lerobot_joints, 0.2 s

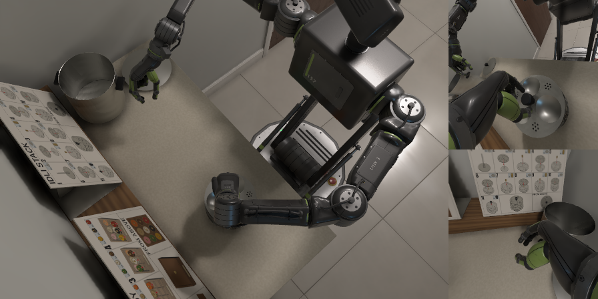R joints 93 85 -95 111 -109 45 -106, 507 -366 190, 24 49 -84, 88 -47 -2, 25, tips 15 27 124, 23 66 125, 6 67 125, -10 40 66, -21 39 59. L joints 91 17 -91 59 126 -89 -89, 510 46 165, 2 3 -100, 65 76 4, 23, tips 15 -20 124, 15 -74 126, 7 -43 69, -10 -42 60, -22 -40 55. Torso joints 419. Base. Camera 761 267 1349, -26 -27 -93, -76 65 2
{"right_j1.pos": 93.0, "right_j2.pos": 84.6, "right_j3.pos": -94.6, "right_j4.pos": 111.3, "right_j5.pos": -109.4, "right_j6.pos": 44.9, "right_j7.pos": -105.6, "right_grip.pos": 26, "right_thumb_x.pos": 14.7, "right_thumb_y.pos": 26.8, "right_thumb_z.pos": 124.1, "right_index_x.pos": 23.4, "right_index_y.pos": 66.3, "right_index_z.pos": 125.4, "right_middle_x.pos": 5.9, "right_middle_y.pos": 66.9, "right_middle_z.pos": 124.7, "right_ring_x.pos": -9.6, "right_ring_y.pos": 39.8, "right_ring_z.pos": 65.6, "right_little_x.pos": -21.3, "right_little_y.pos": 39.1, "right_little_z.pos": 59.3, "left_j1.pos": 91.2, "left_j2.pos": 17.0, "left_j3.pos": -90.8, "left_j4.pos": 58.7, "left_j5.pos": 126.1, "left_j6.pos": -89.4, "left_j7.pos": -89.1, "left_grip.pos": 24, "left_thumb_x.pos": 15.0, "left_thumb_y.pos": -20.1, "left_thumb_z.pos": 124.3, "left_index_x.pos": 15.0, "left_index_y.pos": -73.7, "left_index_z.pos": 125.5, "left_middle_x.pos": 6.8, "left_middle_y.pos": -43.0, "left_middle_z.pos": 69.0, "left_ring_x.pos": -9.7, "left_ring_y.pos": -42.0, "left_ring_z.pos": 60.2, "left_little_x.pos": -21.9, "left_little_y.pos": -40.2, "left_little_z.pos": 54.5, "t1.pos": 419.2, "forward.pos": 0.0, "left.pos": 0.0, "turn_left.pos": 0.0}

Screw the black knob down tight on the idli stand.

{"right_j1.pos": 92.6, "right_j2.pos": 84.7, "right_j3.pos": -95.0, "right_j4.pos": 111.1, "right_j5.pos": -109.8, "right_j6.pos": 44.0, "right_j7.pos": -105.4, "right_grip.pos": 26, "right_thumb_x.pos": 14.7, "right_thumb_y.pos": 26.8, "right_thumb_z.pos": 124.1, "right_index_x.pos": 23.4, "right_index_y.pos": 66.1, "right_index_z.pos": 125.5, "right_middle_x.pos": 5.9, "right_middle_y.pos": 66.8, "right_middle_z.pos": 124.8, "right_ring_x.pos": -9.7, "right_ring_y.pos": 40.0, "right_ring_z.pos": 64.9, "right_little_x.pos": -21.2, "right_little_y.pos": 39.1, "right_little_z.pos": 58.8, "left_j1.pos": 91.7, "left_j2.pos": 26.7, "left_j3.pos": -92.3, "left_j4.pos": 74.7, "left_j5.pos": 121.9, "left_j6.pos": -69.2, "left_j7.pos": -59.6, "left_grip.pos": 25, "left_thumb_x.pos": 15.1, "left_thumb_y.pos": -19.2, "left_thumb_z.pos": 124.3, "left_index_x.pos": 15.1, "left_index_y.pos": -74.0, "left_index_z.pos": 125.5, "left_middle_x.pos": 5.8, "left_middle_y.pos": -44.0, "left_middle_z.pos": 74.0, "left_ring_x.pos": -9.8, "left_ring_y.pos": -42.0, "left_ring_z.pos": 62.2, "left_little_x.pos": -21.9, "left_little_y.pos": -40.2, "left_little_z.pos": 57.5, "t1.pos": 423.6, "forward.pos": 0.0, "left.pos": -0.1, "turn_left.pos": 0.0}
